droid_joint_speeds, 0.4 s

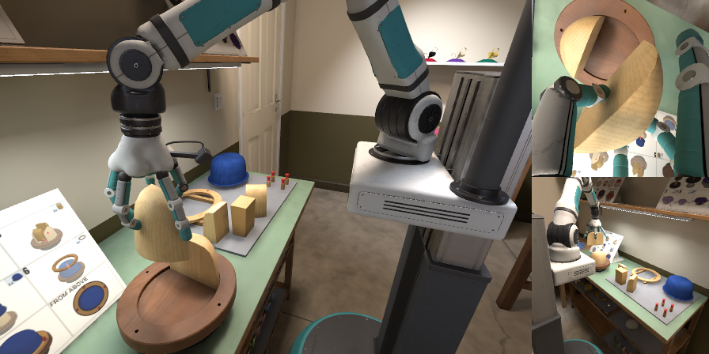R joints -43 32 89 0 55 -14, 503 416 1088, 6 5 -100, 54 84 7, 49, tips 0 -32 146, 94 -30 144, 18 26 146, -19 27 146, -100 -33 140. Torso joints 767. Base. Camera 167 740 1349, 30 -86 -40, -94 -34 2

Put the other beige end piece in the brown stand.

[-0.06, 0.40, -0.26, 0.00, 0.02, -0.37, 0.79, 0.000, 0.000, 0.000, 0.000, 0.000, 0.000, 0.003, -0.002, 0.000, -0.003, 0.000, 0.000, 0.000, 0.000, 0.000, 0.000, 0.000, 0.000, 0.000]
